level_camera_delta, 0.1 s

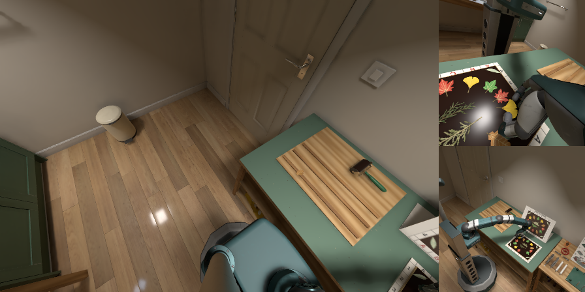R 751 750 -192, 0 94 -33, -88 16 46, 18, tips 17 23 107, 17 69 108, 6 43 71. Base. Head 58 60. Camera 788, 0 87 50, 100 0 0

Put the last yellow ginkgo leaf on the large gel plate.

R501500503500500500498t500501499i500498499m500500500 B500500500 E500500
